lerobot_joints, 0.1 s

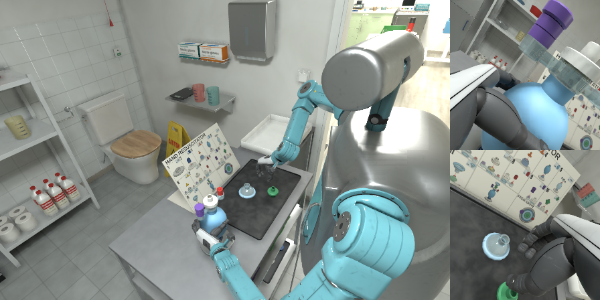R joints 80 60 -124 133 18 -83 126, 343 -295 173, 0 0 -100, 85 -53 0, 37, tips 15 21 124, 23 73 125, 6 73 125. L joints 21 20 -54 73 24 12 88, 483 -5 154, 18 -97 -18, -98 -18 0, 96, tips 16 13 123, 21 -97 125, 5 -101 125. Torso joints 422. Base. Camera 147 556 936, 34 -75 -57, -93 -37 -7
{"right_j1.pos": 79.6, "right_j2.pos": 60.4, "right_j3.pos": -123.9, "right_j4.pos": 132.9, "right_j5.pos": 17.8, "right_j6.pos": -83.3, "right_j7.pos": 125.6, "right_grip.pos": 39, "right_thumb_x.pos": 15.5, "right_thumb_y.pos": 20.8, "right_thumb_z.pos": 124.1, "right_index_x.pos": 23.4, "right_index_y.pos": 73.0, "right_index_z.pos": 124.9, "right_middle_x.pos": 6.2, "right_middle_y.pos": 73.0, "right_middle_z.pos": 124.9, "left_j1.pos": 21.3, "left_j2.pos": 20.4, "left_j3.pos": -53.7, "left_j4.pos": 73.0, "left_j5.pos": 23.8, "left_j6.pos": 11.9, "left_j7.pos": 88.2, "left_grip.pos": 100, "left_thumb_x.pos": 15.8, "left_thumb_y.pos": 12.9, "left_thumb_z.pos": 122.7, "left_index_x.pos": 21.4, "left_index_y.pos": -97.4, "left_index_z.pos": 125.4, "left_middle_x.pos": 4.6, "left_middle_y.pos": -101.4, "left_middle_z.pos": 125.1, "t1.pos": 422.4, "forward.pos": 0.0, "left.pos": 0.0, "turn_left.pos": 0.0}

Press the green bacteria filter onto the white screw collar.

{"right_j1.pos": 71.9, "right_j2.pos": 64.4, "right_j3.pos": -122.6, "right_j4.pos": 128.8, "right_j5.pos": 12.7, "right_j6.pos": -80.5, "right_j7.pos": 129.5, "right_grip.pos": 39, "right_thumb_x.pos": 15.4, "right_thumb_y.pos": 20.5, "right_thumb_z.pos": 124.1, "right_index_x.pos": 23.4, "right_index_y.pos": 73.0, "right_index_z.pos": 124.9, "right_middle_x.pos": 6.2, "right_middle_y.pos": 72.8, "right_middle_z.pos": 124.9, "left_j1.pos": 21.3, "left_j2.pos": 20.4, "left_j3.pos": -53.7, "left_j4.pos": 73.0, "left_j5.pos": 23.8, "left_j6.pos": 11.8, "left_j7.pos": 88.3, "left_grip.pos": 86, "left_thumb_x.pos": 16.4, "left_thumb_y.pos": -19.7, "left_thumb_z.pos": 127.6, "left_index_x.pos": 19.6, "left_index_y.pos": -71.2, "left_index_z.pos": 126.4, "left_middle_x.pos": 5.2, "left_middle_y.pos": -85.3, "left_middle_z.pos": 125.1, "t1.pos": 422.4, "forward.pos": -0.1, "left.pos": 0.0, "turn_left.pos": 0.0}
